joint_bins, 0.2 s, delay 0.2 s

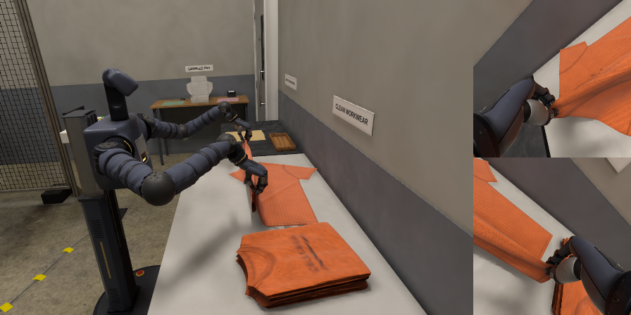R joints 86 52 -79 106 -120 76 -124, 587 -220 980, -1 0 -100, 100 0 -1, 0, tips 15 37 125, 21 51 126, 5 50 125, -12 47 122, -27 49 109. L joints 47 55 -22 97 55 -86 19, 587 396 978, -2 -1 -100, -100 -1 2, 1, tips 16 -41 124, 21 -58 125, 4 -56 126, -12 -51 121, -27 -53 109. Torso joints 644. Base. Camera 490 -1223 1499, 3 93 -36, 100 -5 -5

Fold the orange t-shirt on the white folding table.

133 120 130 113 133 130 119 0 128 128 128 128 128 128 128 128 128 128 128 128 128 128 128 145 119 123 112 124 123 121 0 128 128 128 128 128 128 128 128 128 128 128 128 128 128 128 128 128 128 128
